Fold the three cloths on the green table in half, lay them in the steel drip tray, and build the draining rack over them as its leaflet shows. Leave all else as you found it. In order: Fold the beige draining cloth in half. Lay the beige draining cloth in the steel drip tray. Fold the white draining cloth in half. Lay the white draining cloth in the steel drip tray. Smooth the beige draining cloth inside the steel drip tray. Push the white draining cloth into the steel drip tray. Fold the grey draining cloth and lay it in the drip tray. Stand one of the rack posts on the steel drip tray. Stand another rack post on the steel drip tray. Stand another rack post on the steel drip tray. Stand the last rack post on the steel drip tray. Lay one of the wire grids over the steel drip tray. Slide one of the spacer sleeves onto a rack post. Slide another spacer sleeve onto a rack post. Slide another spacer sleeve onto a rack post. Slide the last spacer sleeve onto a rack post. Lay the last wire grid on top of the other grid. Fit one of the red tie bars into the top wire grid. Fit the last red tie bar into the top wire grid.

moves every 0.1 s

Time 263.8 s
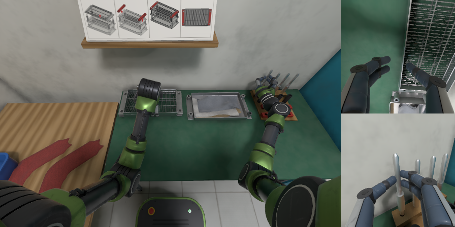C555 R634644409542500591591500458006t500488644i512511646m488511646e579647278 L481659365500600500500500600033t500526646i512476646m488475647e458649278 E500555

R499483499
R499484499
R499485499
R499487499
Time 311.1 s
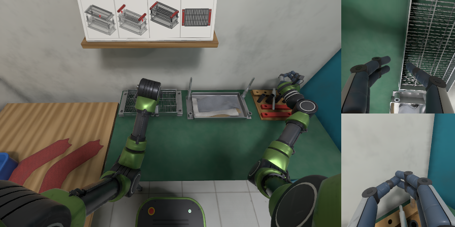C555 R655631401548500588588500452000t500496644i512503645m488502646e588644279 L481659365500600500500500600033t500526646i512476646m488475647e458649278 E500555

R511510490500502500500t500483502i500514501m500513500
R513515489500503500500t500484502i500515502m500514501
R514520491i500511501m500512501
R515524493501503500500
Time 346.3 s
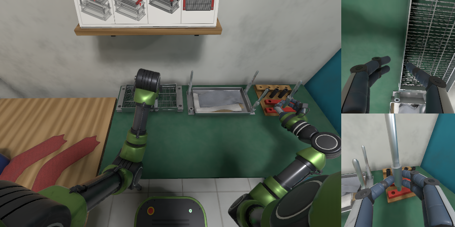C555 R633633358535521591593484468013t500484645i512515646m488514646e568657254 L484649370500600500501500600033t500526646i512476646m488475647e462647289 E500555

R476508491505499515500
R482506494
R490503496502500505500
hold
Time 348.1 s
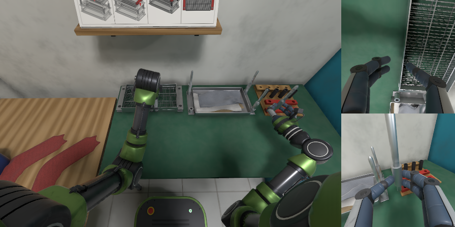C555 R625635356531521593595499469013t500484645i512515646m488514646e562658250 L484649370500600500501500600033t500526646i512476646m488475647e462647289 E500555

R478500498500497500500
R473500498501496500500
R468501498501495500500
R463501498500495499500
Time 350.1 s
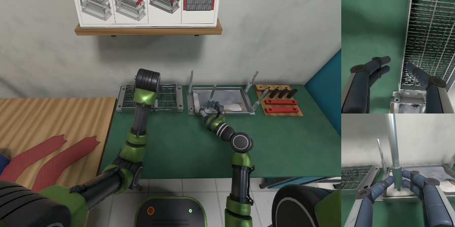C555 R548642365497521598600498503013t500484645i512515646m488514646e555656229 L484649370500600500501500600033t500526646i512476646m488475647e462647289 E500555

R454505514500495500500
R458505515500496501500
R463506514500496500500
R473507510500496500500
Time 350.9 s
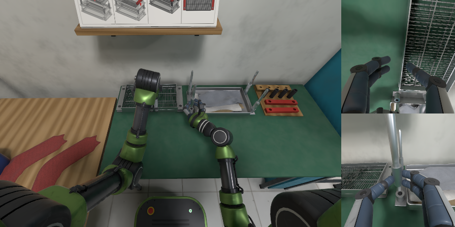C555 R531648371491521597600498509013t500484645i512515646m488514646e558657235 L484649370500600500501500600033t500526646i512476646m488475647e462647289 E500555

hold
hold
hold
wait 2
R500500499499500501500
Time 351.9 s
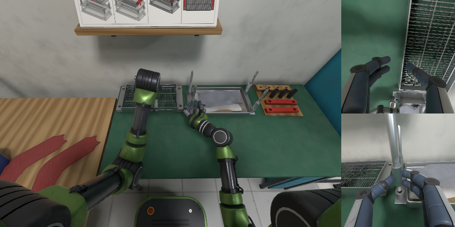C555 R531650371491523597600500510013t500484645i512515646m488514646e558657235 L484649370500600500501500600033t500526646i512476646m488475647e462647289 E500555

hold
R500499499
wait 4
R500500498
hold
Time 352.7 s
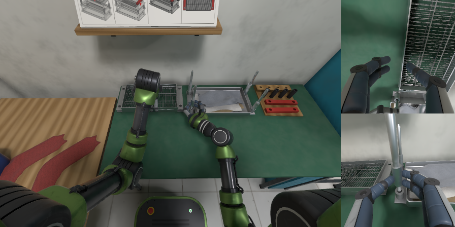C555 R532650371491524597600500510013t500484645i512515646m488514646e558657235 L484649370500600500501500600033t500526646i512476646m488475647e462647289 E500555

R500500498
R500500498
R500501499
hold
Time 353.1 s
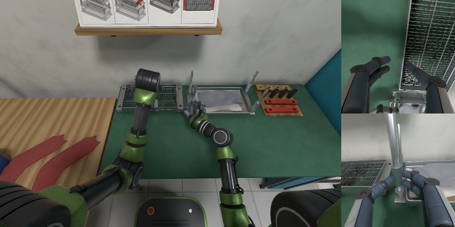C555 R532650371491524597600500510013t500484645i512515646m488514646e558657235 L484649370500600500501500600033t500526646i512476646m488475647e462647289 E500555

R500501499
hold
R500501499
R499501499
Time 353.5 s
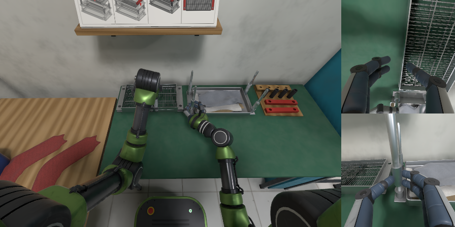C555 R532651371491524597600500510013t500484645i512515646m488514646e558657234 L484649370500600500501500600033t500526646i512476646m488475647e462647289 E500555

R499501499
R499501499
R500502499
R500502499
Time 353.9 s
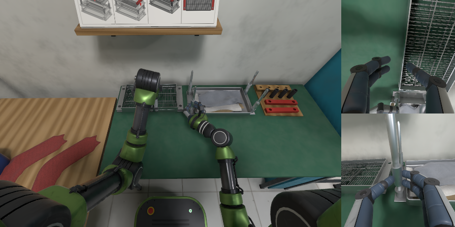C555 R532651371491524597600500510013t500484645i512515646m488514646e558657234 L484649370500600500501500600033t500526646i512476646m488475647e462647289 E500555

R500503499
R500504499
R500504499
R500504499
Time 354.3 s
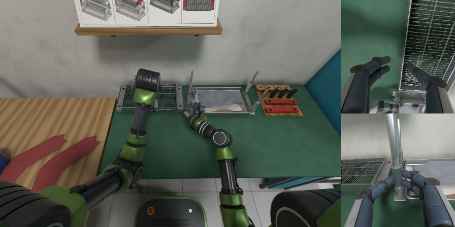C555 R532653371491524597600500510013t500484645i512515646m488514646e558657234 L484649370500600500501500600033t500526646i512476646m488475647e462647289 E500555

R500504499
R500504499
R499503499
R499503499
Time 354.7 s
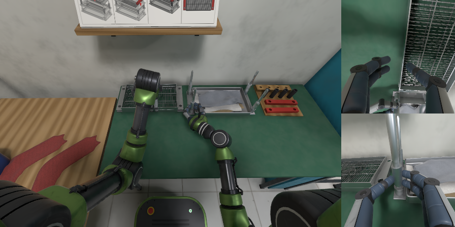C555 R532654371491524597600500510013t500484645i512515646m488514646e558657234 L484649370500600500501500600033t500526646i512476646m488475647e462647289 E500555

hold
R500502499
hold
R500501499
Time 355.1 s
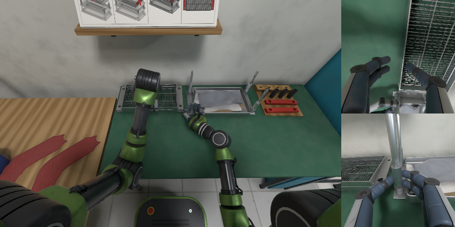C555 R532655371491524597600500510013t500484645i512515646m488514646e558657234 L484649370500600500501500600033t500526646i512476646m488475647e462647289 E500555

R500501499i500485494
hold
R500501499
R500501499
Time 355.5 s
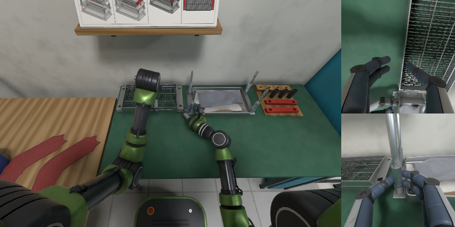C555 R532656371491524597600500510013t500484645i512515646m488514646e558657233 L484649370500600500501500600033t500526646i512476646m488475647e462647289 E500555

hold
R500501499
hold
R500501499
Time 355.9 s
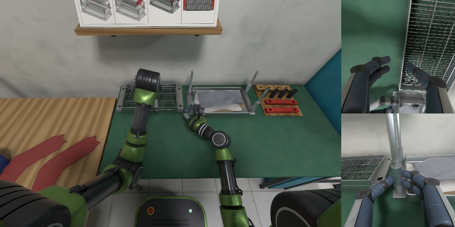C555 R532657371491524597600500510013t500484645i512515646m488514646e558657233 L484649370500600500501500600033t500526646i512476646m488475647e462647289 E500555

R500501499
R500502499
hold
R500499499
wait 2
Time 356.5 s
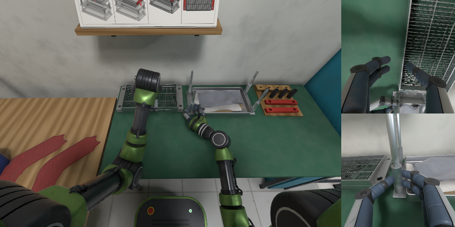C555 R532657371491524597600500510013t500484645i512515646m488514646e559657234 L484649370500600500501500600033t500526646i512476646m488475647e462647289 E500555

hold
hold
hold
R499499499t500510497i500490496m500491497
R499498499t500502499i500498499m500498499
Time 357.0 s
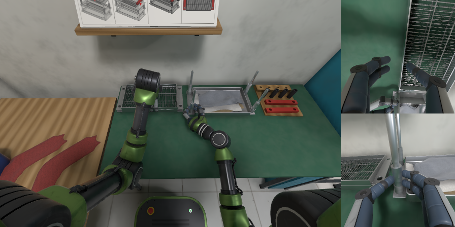C555 R532657371491524597600500510013t500484645i512515646m488514646e558657233 L484649370500600500501500600033t500526646i512476646m488475647e462647289 E500555

R500497499t500499500i500501500m500501500
R500497499t500498500i500503500m500503500
R500496498t500497500i500503500m500504500
Rt500495500i500506500m500506500
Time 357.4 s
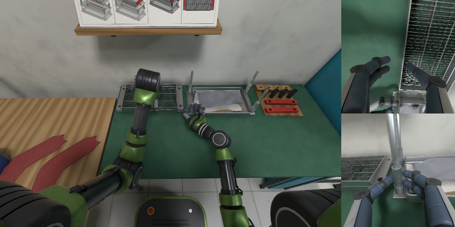C555 R532656371491524597600500510020t500480645i512518646m488517646e558657233 L484649370500600500501500600033t500526646i512476646m488475647e462647289 E500555

Rt500493500i500507500m500508500
Rt500495500
R500499499
hold
hold
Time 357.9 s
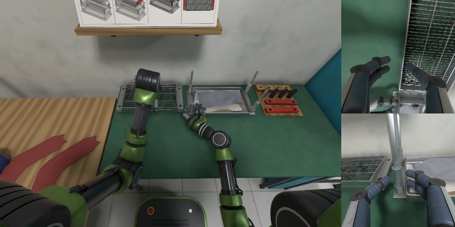C555 R532655371491524597600500510032t500475645i512524646m488524646e558657233 L484649370500600500501500600033t500526646i512476646m488475647e462647289 E500555

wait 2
R499498494
R499496489
R500494482 L500499500
R501493478 L500499501
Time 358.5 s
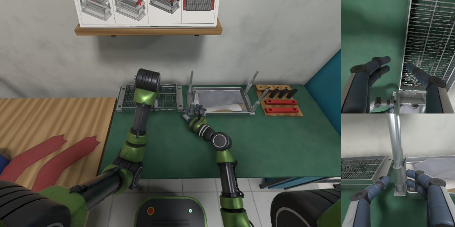C555 R532654368491524597600500510032t500475645i512524646m488524646e559657230 L484649370500600500501500600033t500526646i512476646m488475647e462647289 E500555

R503491476 L500499502
R505490475 L499499503
R511487477499503500500 L498499504
R518485479498505500500 L497499506
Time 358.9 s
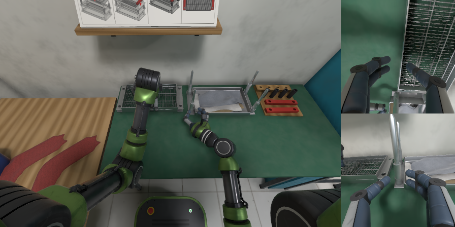C555 R533652361491524597600500509032t500475645i512524646m488524646e559655223 L484649371500600500501500600033t500526646i512476646m488475647e462646290 E500555

R528482483497507500500 L495499509
R538481487497507500500 L494499511
R545483490496508500500 L494499513
R549487492496508500500 L494499514
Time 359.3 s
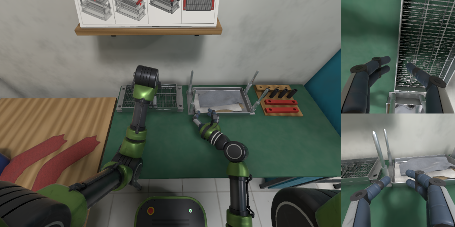C555 R545646355499528596600500501033t500475645i512524646m488524646e555654219 L482649375500600499501501600033t500526646i512476646m488475647e462645292 E500555

R550491492496508500500 L494499513
R551495493497508500500 L494499512
R551496493498507500500 L495500512
R551497493498507500500 L495499512
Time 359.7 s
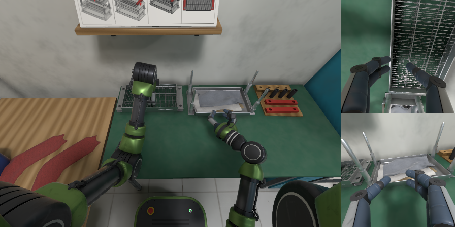C555 R562644353507532594600500492033t500475645i512524646m488524646e549654221 L480649380500600499501501600033t500526646i512476646m488475647e461643295 E500555

R552498493498507500500 L495499512
R553498494497507500500 L494500512
R554498495498507501500 L495500511501499500500
R554498495498506501500 L495500511
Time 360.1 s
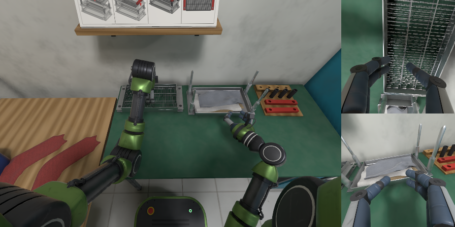C555 R581643351514535593599501485033t500475645i512524646m488524646e546656229 L479649384500600499501501600033t500526646i512476646m488475647e461642298 E500555

R553498496498506500500 L496500511
R553498497497506500500 L495501510
R552498498497507500500 L496501510
R551499499497507500500 L496500509
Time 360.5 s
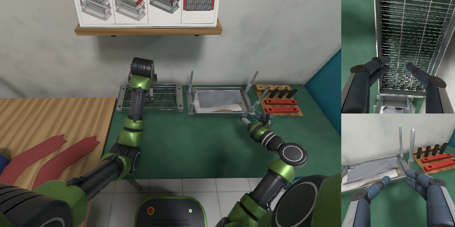C555 R599643349520537591598501479033t500475645i512524646m488524646e550657238 L477649388500600500500500600033t500526646i512476646m488475647e460640300 E500555

R549499500498506500500 L496500509
R548498501498506500500 L496500508
R545498501498505500500 L497501507
R542498502498505500500 L497501506
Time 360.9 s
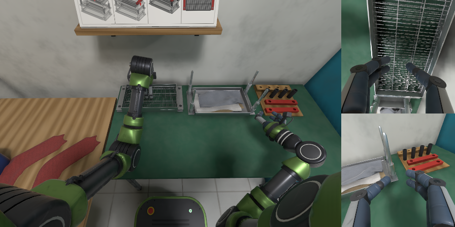C555 R616643350525539588596501472033t500475645i512524646m488524646e558658246 L476650391500600500500500600033t500526646i512476646m488475647e460639302 E500555

R539499503498505500500 L497501505
R536499503 L497501505
R531499503499504500500 L498500504
R527498503499503500500 L498500503
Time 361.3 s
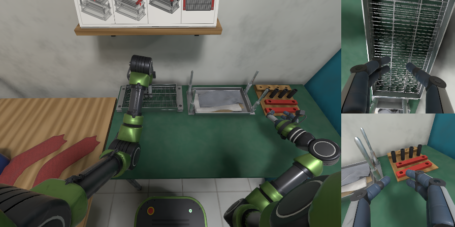C555 R628643351529541586595500468033t500475645i512524646m488524646e566657252 L475650393500600500500500600033t500526646i512476646m488475647e460638303 E500555

R521498502499503500500 L499500502
R517498502 L499500501
R510499500
R505499500500501500500 L499499500
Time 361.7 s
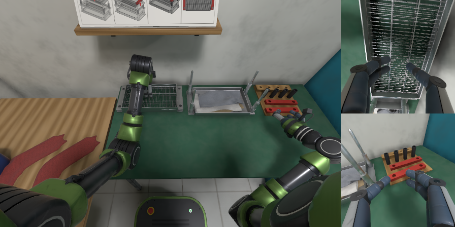C555 R635643352531542585594500466033t500475645i512524646m488524646e570657254 L475651394500600500500500600033t500526646i512476646m488475647e459638303 E500555

hold
R499499499
hold
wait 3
L498500499
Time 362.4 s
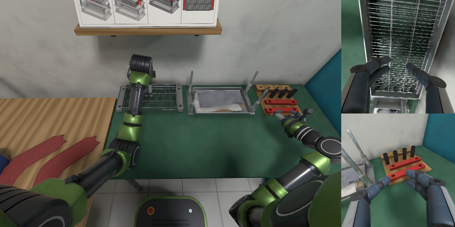C555 R635643352532542585594500465033t500475645i512524646m488524646e570657254 L475650394500600500500500600033t500526646i512476646m488475647e459638303 E500555

hold
hold
hold
Lt500501500
Lt500512502i500488502m500488502
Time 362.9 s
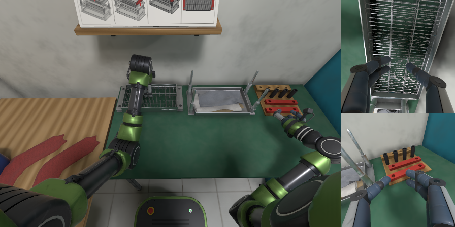C555 R635643352532542585594500465033t500475645i512524646m488524646e570657254 L475651394500600500500500600033t500526646i512475646m488475647e459638303 E500555

Lt500534501i500462501m500462501
Lt500557493i500437491m500437491
Lt500560484i500438483m500438483
Lt500548479i500460484m500460484
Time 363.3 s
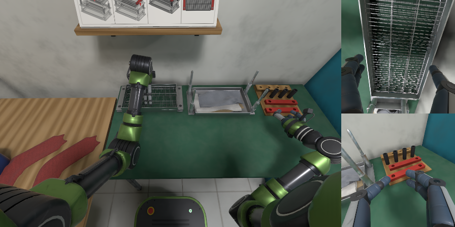C555 R635643352532542585594500465033t500475645i512524646m488524646e570657254 L475651394500600500500500600126t500585639i512414639m488413639e459638303 E500555

Li500477485m500477485
Li500489492
hold
L499500499
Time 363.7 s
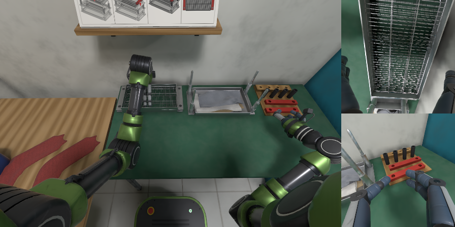C555 R635643352532542585594500465033t500475645i512524646m488524646e570657254 L475651394500600500500500600126t500603627i512399629m488399629e459638303 E500555

L499503499
L499508500
L499512500
L500514501
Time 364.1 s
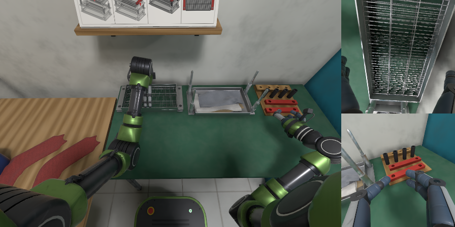C555 R635643352532542585594500465033t500475645i512524646m488524646e570657254 L475654394500600500500500600126t500603627i512399629m488399629e459639303 E500555

L500514501
L500513501
L499509500
hold
